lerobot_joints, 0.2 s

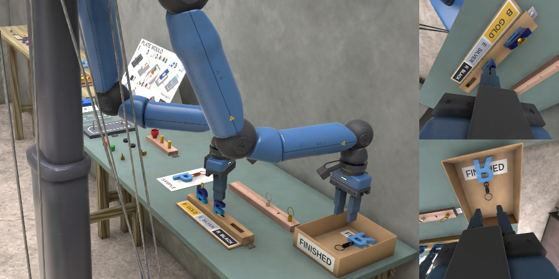R joints 17 16 78 0 -94 -17, 515 -350 118, 0 0 -100, -1 -100 0, 34. L joints -48 1 91 0 -92 167, 322 -55 84, 0 0 -100, 87 49 0, 3. Torso joints 830. Base. Camera -550 -1223 860, 53 75 -38, 83 -56 5
{"right_j1.pos": 17.1, "right_j2.pos": 15.9, "right_j3.pos": 78.1, "right_j4.pos": 0.0, "right_j5.pos": -93.9, "right_j6.pos": -16.8, "right_grip.pos": 37, "left_j1.pos": -48.2, "left_j2.pos": 1.1, "left_j3.pos": 91.0, "left_j4.pos": 0.1, "left_j5.pos": -92.0, "left_j6.pos": 167.2, "left_grip.pos": 3, "t1.pos": 830.4, "forward.pos": 0.0, "left.pos": 0.0, "turn_left.pos": 0.0}

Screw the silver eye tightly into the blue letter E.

{"right_j1.pos": 17.1, "right_j2.pos": 15.9, "right_j3.pos": 78.1, "right_j4.pos": 0.0, "right_j5.pos": -93.9, "right_j6.pos": -16.8, "right_grip.pos": 36, "left_j1.pos": -48.2, "left_j2.pos": 1.1, "left_j3.pos": 91.1, "left_j4.pos": 0.1, "left_j5.pos": -92.2, "left_j6.pos": 168.3, "left_grip.pos": 0, "t1.pos": 830.3, "forward.pos": 0.0, "left.pos": 0.0, "turn_left.pos": 0.0}
